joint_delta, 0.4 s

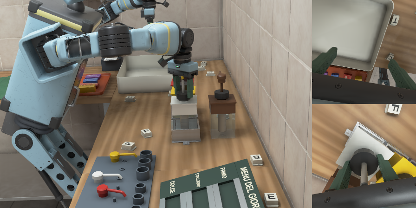R joints 132 44 -109 100 -79 81 8, 518 -240 174, 0 0 -100, -70 71 0, 54. L joints 122 78 -72 117 104 -112 41, 383 404 292, 0 0 -100, -2 -100 0, 110. Torso joints 424. Base. Camera 481 -1792 684, -4 94 -33, 100 2 -6

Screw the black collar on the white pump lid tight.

R507497484500505489992494 L496501497501498503499500 T502 B500500500
